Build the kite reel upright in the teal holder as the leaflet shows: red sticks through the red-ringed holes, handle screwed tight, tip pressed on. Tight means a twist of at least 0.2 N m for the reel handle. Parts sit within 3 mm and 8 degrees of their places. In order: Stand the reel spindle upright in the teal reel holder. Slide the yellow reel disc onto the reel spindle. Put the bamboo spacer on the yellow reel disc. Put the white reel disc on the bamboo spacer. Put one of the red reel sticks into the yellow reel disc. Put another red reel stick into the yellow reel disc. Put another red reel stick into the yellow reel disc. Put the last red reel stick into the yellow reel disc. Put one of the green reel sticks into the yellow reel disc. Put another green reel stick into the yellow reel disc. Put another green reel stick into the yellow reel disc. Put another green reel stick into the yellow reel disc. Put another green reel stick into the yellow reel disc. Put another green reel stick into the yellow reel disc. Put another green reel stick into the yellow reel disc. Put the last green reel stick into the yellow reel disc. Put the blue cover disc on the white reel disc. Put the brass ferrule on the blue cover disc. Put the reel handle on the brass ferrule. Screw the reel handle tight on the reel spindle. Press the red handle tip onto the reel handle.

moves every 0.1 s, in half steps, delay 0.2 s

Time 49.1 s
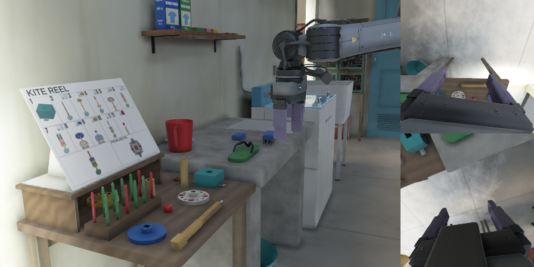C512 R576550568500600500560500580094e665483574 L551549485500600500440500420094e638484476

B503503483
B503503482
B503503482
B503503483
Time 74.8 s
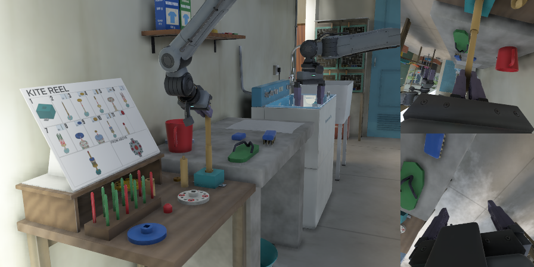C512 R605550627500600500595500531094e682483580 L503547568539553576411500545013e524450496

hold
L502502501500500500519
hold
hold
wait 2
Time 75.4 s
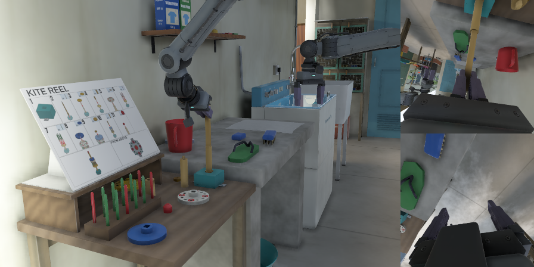C512 R605550627500600500595500531094e682483580 L502547568539552576411501545013e524450496

hold
L497498495
L488494476
L477488456499500502500
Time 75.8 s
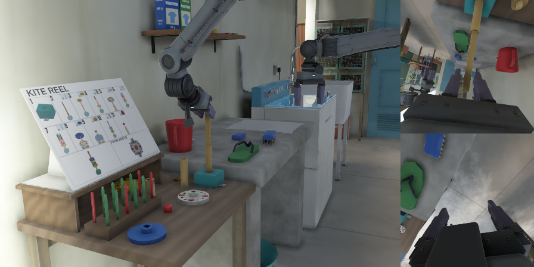C512 R605550627500600500595500531094e682483580 L503548568539552576411501545032e524451496

L473484455495502509500
L475484469493506519503
L480486482491508527500
L482486491492510531500
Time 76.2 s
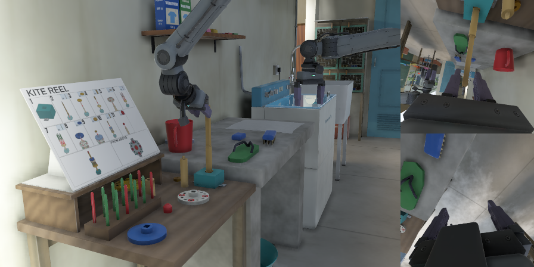C512 R605550627500600500595500531094e682483580 L498545560538555575411498546032e523447493

L483486493489510532500
L480486497489510534504
L480486497489512534500
L481484495489512534500
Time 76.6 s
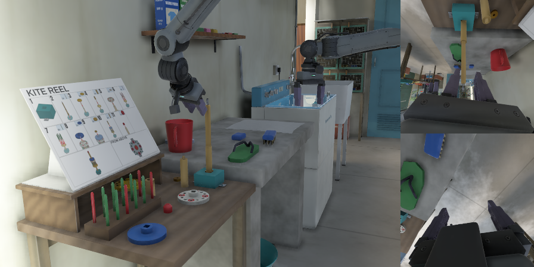C512 R605550627500600500595500531094e682483580 L494542557529567568417483553035e524440485

L481484495489510534500
L481486495489510534500
L480484497491510533500e517494476
L480484497491510533503e530512473
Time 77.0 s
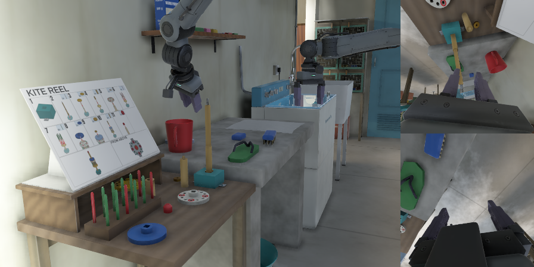C512 R605550627500600500595500531094e682483580 L490539556515579559429467562036e524433479

L481484493489510534500e534518474
L481484495489512534504e535522476
L480482497489512534500e537526479
L480482497489510534500e540530482
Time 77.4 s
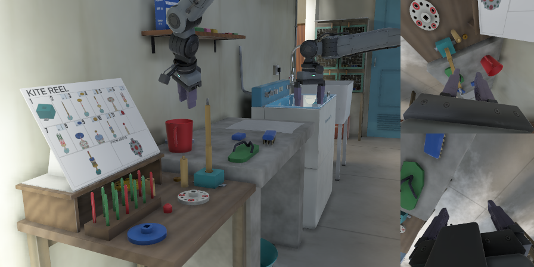C512 R605550627500600500595500531094e682483580 L485535555498585552444456570036e529433474

L481482495489510532500e543534485
L481482495489510532500e545536487
L480480497489510534500e548538490
L480480497489510534503e540526490
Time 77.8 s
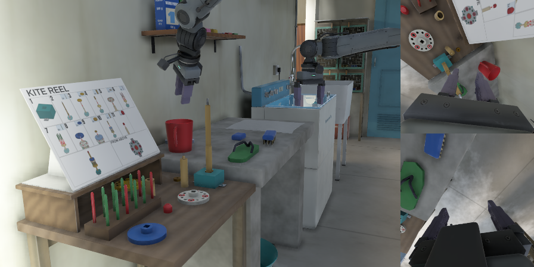C512 R605550627500600500595500531094e682483580 L482532554482587546460451577040e538439469

L480482499491510535500e532516490
L478480496489512534504e538522491
L480478497489512534500e534516490
L480478497491510535500
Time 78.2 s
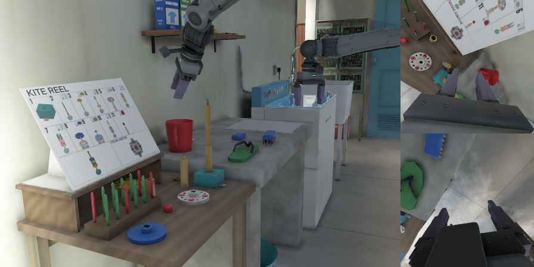C512 R605550627500600500595500531094e682483580 L476527553461583541482450585043e547445467

L481480495489510534500e523504492
L480478497489510534500e534520497
L482478499489510534500e532518498
L482476499491512535503e518506496
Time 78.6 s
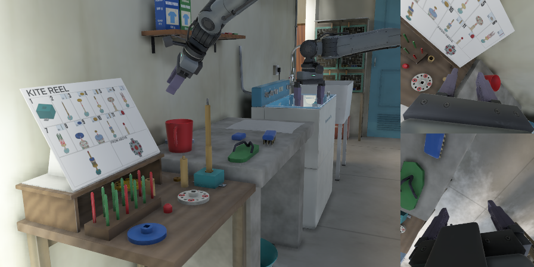C512 R605550627500600500595500531094e682483580 L472522552444574538502456590044e553447465

L480476499491512535500
L480478497489510534504
L482476497489510534500
L482474497489510534500
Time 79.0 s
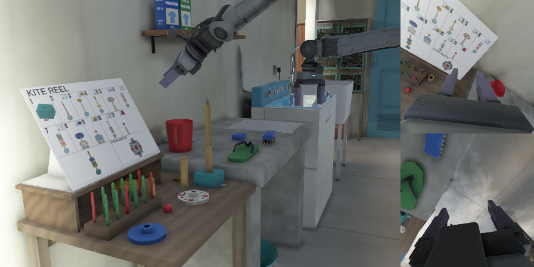C512 R605550627500600500595500531094e682483580 L468517552430560538520466592046e557450464

L482476499489512534500
L484476500489512534500
L484476500491510535500
L485476500491510533503
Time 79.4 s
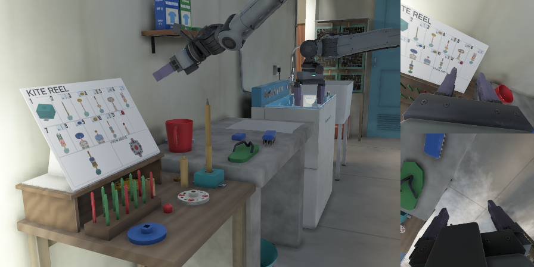C512 R605550627500600500595500531094e682483580 L464512552419544540535482592048e557450465

L490482499491508525500
L492488500493504517500
L496494499498502508500
L500498500501502502503
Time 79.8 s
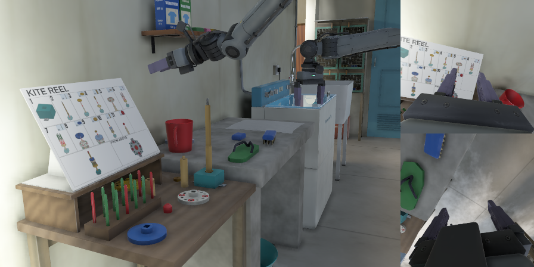C512 R605550627500600500595500531094e682483580 L461507552414528543544497590048e557451466

hold
hold
hold
hold
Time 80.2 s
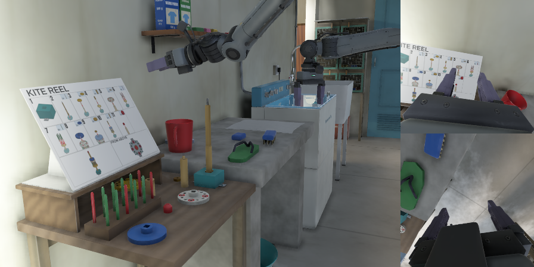C512 R605550627500600500595500531094e682483580 L460506551414524544545500589051e557451466

hold
R500502500 L500502500
R500508500e500508500 L500508500e502510501
R500516500e500516500 L500516500e502518501
R500522500e500524500 L500524500e500526500
R500530500e500532500 L499530502e500532500
R500538500e500538500 L500538500e500538500
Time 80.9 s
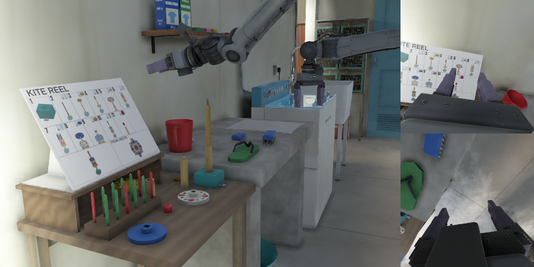C512 R605552627500600500595500531094e682485580 L460508551414524544545500589051e557454466

R500544500e500540500 L500544500e499542502
R500552500e498540501 L500550500e501546504
R500550500e500540500 L500548500e501546504
R500540500e500540500 L500542500e500540500
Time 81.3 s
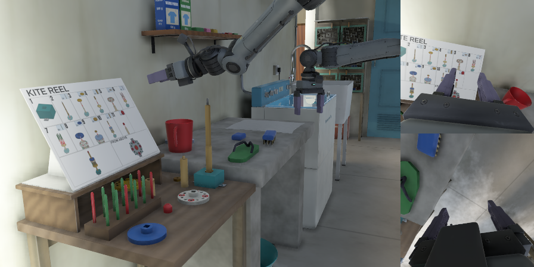C512 R605560627500600500595500531094e682493580 L460516551414524544545500589051e557462467

R500538500e500540500 L500540500e500538500
R500540500e500540500 L500540500e500540500
R500538500e500540500 L500538500e501538498
R500538500e500540500 L500538500e500538500
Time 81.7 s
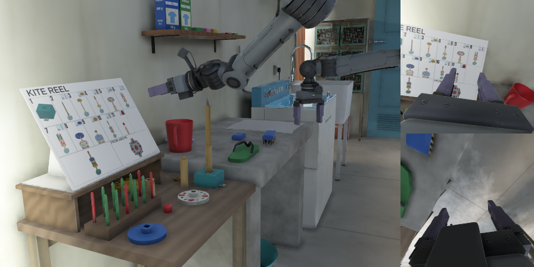C512 R605570627500600500595500531094e682501580 L460526551414524544545500589051e557471467

R500538500e500540500 L500538500e500538500
R500540500e500540500 L500540500e500540500
R500540500e500540500 L500540500e500540500
R500538500e500540500 L500538500e500540500
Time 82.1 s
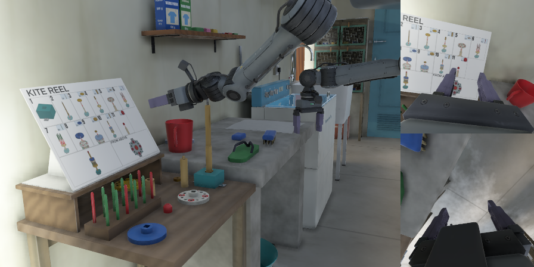C512 R605579627500600500595500531094e682510580 L460535551414524544545500589051e557480467

R500540500e500540500 L500540500e500540500
R500540500e500540500 L500542500e500540500
R500540500e500540500 L500540500e500540500
R500538500e500540500 L500536500e501538498
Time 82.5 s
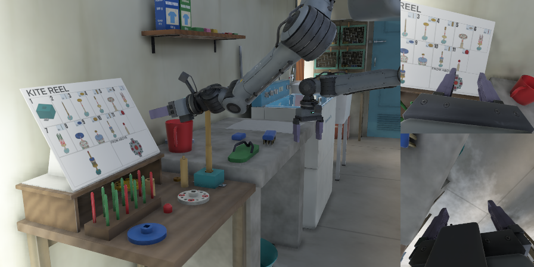C512 R605587627500600500595500531094e682519580 L460543552414524544545500589051e557489467

R500540500e500540500 L500540500e500540500
R500538500e500540500 L500540500e500538500
R500540500e500540500 L502540501e500540500
R500540500e500540500 L500540500e500540500
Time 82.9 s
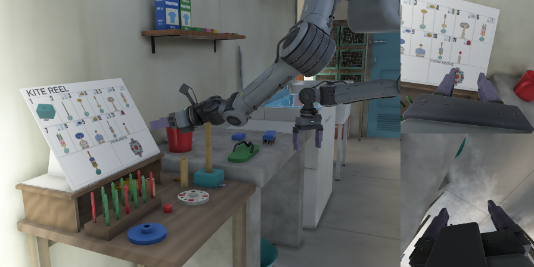C512 R605597627500600500595500531094e682528580 L460553551414524544545500589051e557498467

R500540500e500540500 L500540500e500540500
R500540500e500540500 L500538500e500540500
R500538500e500540500 L500538500e500538500
R500538500e500540500 L500540500e500538500
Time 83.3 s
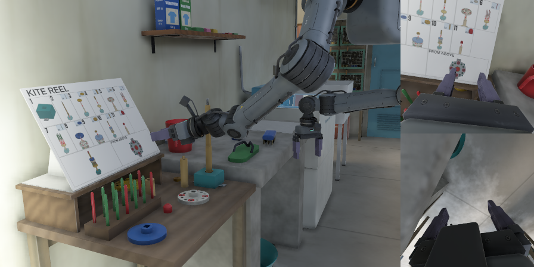C512 R605605627500600500595500531094e682537580 L460562551414524544545500589051e557507467

R500538500e500540500 L500540500e500540500
R500540500e500540500 L500538500e500540500
R500540500e500540500 L500538500e500538500
R500538500e500540500 L500538500e500538500
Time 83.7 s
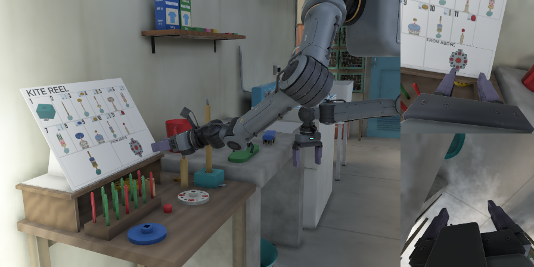C512 R605614627500600500595500531094e682546580 L460570552414524544545500589051e557515467

R500534500e501540498 L500534500e499536498
R500526500e502540499 L500526500e499532496
R501518498e502528501 L500518500e499522496
R500510500e500512500 L500510500e500512500
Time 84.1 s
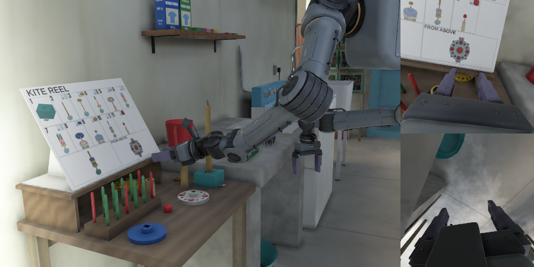C512 R605622627500600500595500531094e682554580 L460579552414524544545500589051e557524467

hold
hold
R500502500
hold
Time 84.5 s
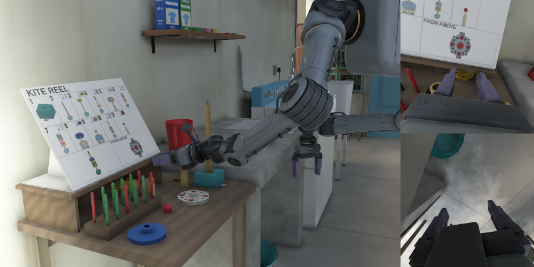C512 R605625627500600500595500531094e682558580 L460581551414524544545500589051e557527466

hold
L500530500498498499500
L498556499
L498556501
L493544502
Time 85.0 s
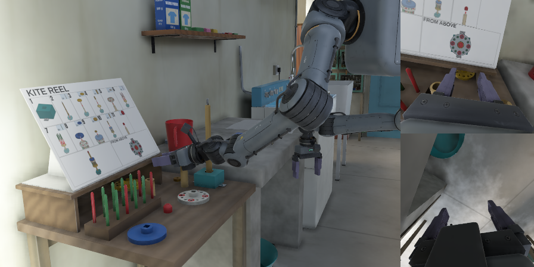C512 R605625627500600500595500531094e682558580 L460583551413525543545500589051e557528467

L481528507
L469516514
L471510515
L481506509
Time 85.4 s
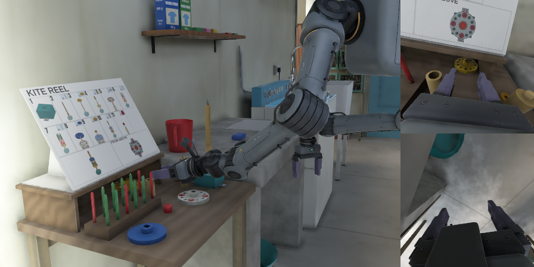C512 R606625627500600500595500531094e682558580 L458593552413525543545500590051e556534473

hold
L498502499
hold
hold
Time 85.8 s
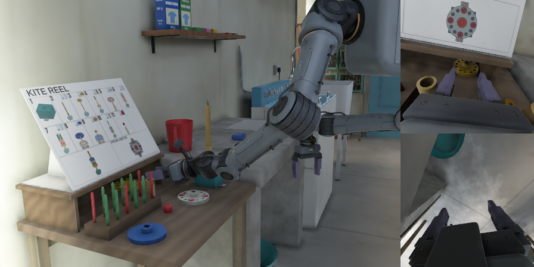C512 R605625627500600500595500531094e682558580 L454595555413525543545500590051e554535476

L495502503
L488504507
L476506512
L465508515
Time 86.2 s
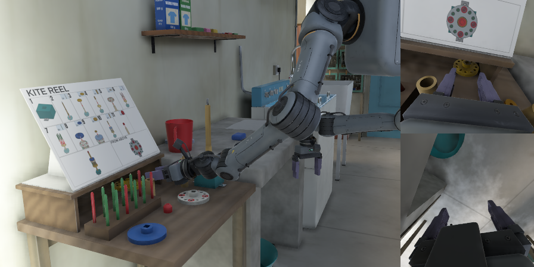C512 R605625627500600500595500531094e682558580 L453595555413525543545500590051e553536476

L462510519
L461512521
L462512519
L462512519
